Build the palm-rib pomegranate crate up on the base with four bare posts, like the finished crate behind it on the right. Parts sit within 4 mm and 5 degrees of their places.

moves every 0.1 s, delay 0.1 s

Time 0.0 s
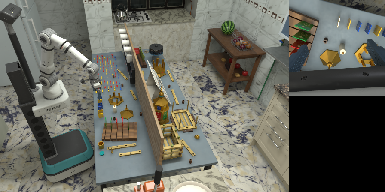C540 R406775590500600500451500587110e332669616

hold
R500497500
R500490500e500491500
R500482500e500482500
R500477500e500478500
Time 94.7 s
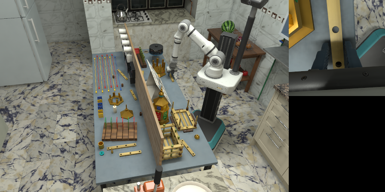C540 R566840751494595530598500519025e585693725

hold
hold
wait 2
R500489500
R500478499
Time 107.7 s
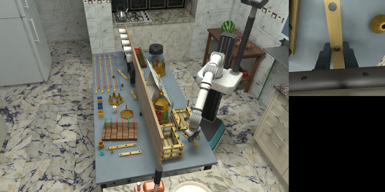C540 R585825521500600500578500563021e618722596

R500462542501462500500
R500462545500460500500
R500464547500461500500
R500469547501465500500
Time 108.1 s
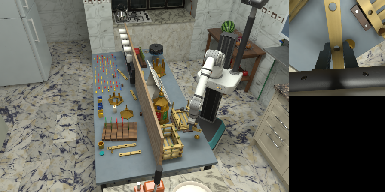C540 R585809539499600500534501594021e619698608

R501477544501470500500
R501489536501477499500
R500500527500484499500
R499508515500491500500
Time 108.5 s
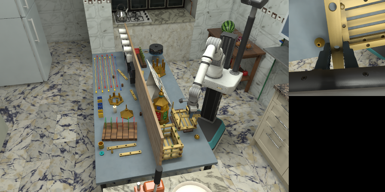C540 R585799557500600500489500599021e620683620

R500511506500496500500
R501508502
R500503500
hold
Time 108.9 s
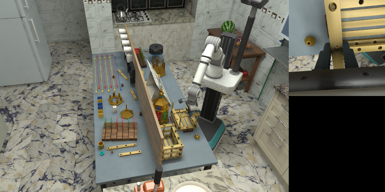C540 R585803562500600500481500598021e619682621

hold
R500501500
R501502500
R501504501
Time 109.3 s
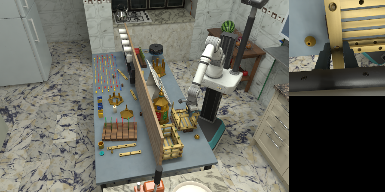C540 R585803561500600500481500598021e619683621

R501505501
R500506501
R500505500
R500505500
